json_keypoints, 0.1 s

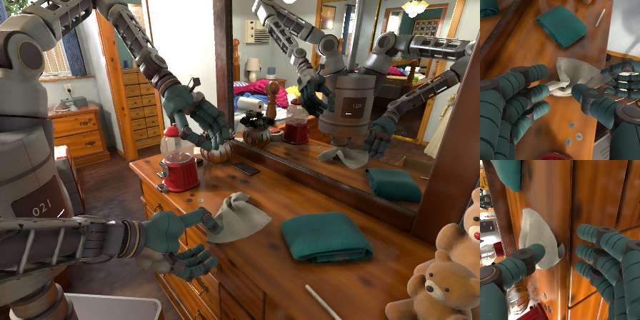R 606 46 10, 60 59 -54, -38 -38 -84, 54, tips 0 -41 231, 37 41 234, 0 41 234, -37 41 234. L 589 294 241, 65 -37 -67, -49 -87 0, 38, tips 0 35 232, 37 -32 234, 0 -32 234, -37 -32 234. Camera 748 -548 562, -7 90 -42, 100 7 -1
{"right": {"points": [534.1, -24.3, 75.0, 620.5, 60.3, 41.3, 592.5, 32.2, -20.6], "thumb": [0.0, -41.1, 231.2], "index": [36.8, 40.6, 234.2], "middle": [0.0, 40.7, 234.2], "ring": [-36.8, 40.9, 234.4]}, "left": {"points": [511.1, 338.3, 321.7, 574.1, 268.9, 241.3, 602.9, 319.7, 241.2], "thumb": [0.0, 35.0, 231.9], "index": [36.8, -31.8, 234.5], "middle": [0.0, -31.8, 234.5], "ring": [-36.8, -31.8, 234.5]}}

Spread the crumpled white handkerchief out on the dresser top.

{"right": {"points": [534.8, -26.0, 74.6, 621.7, 59.5, 43.4, 593.8, 31.5, -20.5], "thumb": [0.0, -43.4, 231.9], "index": [36.9, 41.2, 234.2], "middle": [0.0, 41.2, 234.2], "ring": [-36.9, 40.4, 234.3]}, "left": {"points": [511.5, 338.8, 321.7, 574.4, 269.1, 241.3, 603.4, 320.3, 241.2], "thumb": [0.0, 35.5, 231.5], "index": [36.9, -32.2, 234.6], "middle": [0.0, -32.2, 234.6], "ring": [-36.9, -32.2, 234.6]}}
